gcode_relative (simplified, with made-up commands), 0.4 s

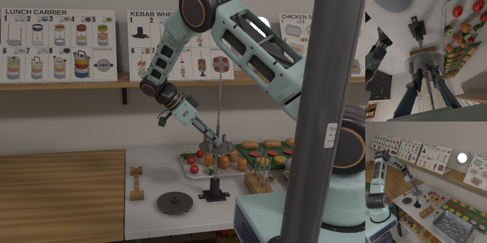R 491 90 225, -2 -72 -70, 100 -2 0, 25. Base. Camera -401 375 603, 93 -18 -32, -19 -98 1

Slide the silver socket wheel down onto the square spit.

G91 G1 X0.4 Y-1.0 Z-74.4 A0.0 B0.0 C0.0 S13.3
